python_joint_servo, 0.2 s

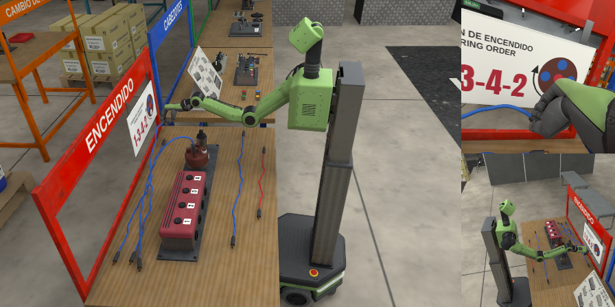R joints 44 -6 68 -50 22, 777 -75 169, 42 31 -85, 90 -26 35, 9, tips 16 32 125, 22 56 126, 4 57 125, -12 54 122. Torso joints 692. Base. Camera 62 1440 1149, 19 -78 -59, -98 -21 -3
arm.servo_j([0.767, -0.100, 1.192, -0.880, 0.380])
arm.gripper.move(0.009)
arm.move_thumb(0.016, 0.032, 0.125)
arm.move_index(0.022, 0.056, 0.126)
arm.move_middle(0.004, 0.057, 0.125)
arm.move_ring(-0.012, 0.054, 0.122)
torso.move(0.692)
base.move(0.000, 0.000, 0.000)

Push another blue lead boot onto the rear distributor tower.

arm.servo_j([0.752, -0.087, 1.243, -0.825, 0.509])
arm.gripper.move(0.000)
arm.move_thumb(0.017, 0.065, 0.110)
arm.move_index(0.019, 0.034, 0.116)
arm.move_middle(0.005, 0.050, 0.121)
arm.move_ring(-0.012, 0.049, 0.120)
